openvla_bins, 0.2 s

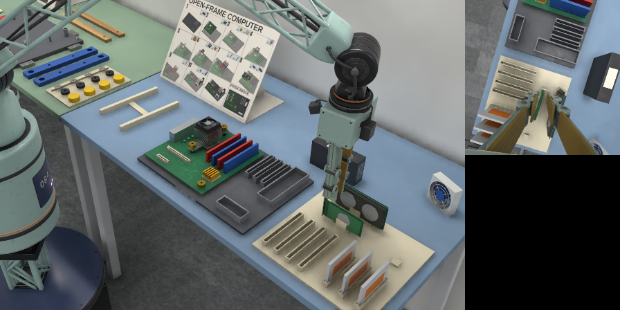R 241 75 1288, -2 78 62, 58 -50 65, 24. Base. Camera 1744, 1 -79 -61

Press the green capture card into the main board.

141 136 117 127 147 143 35 128 128 128
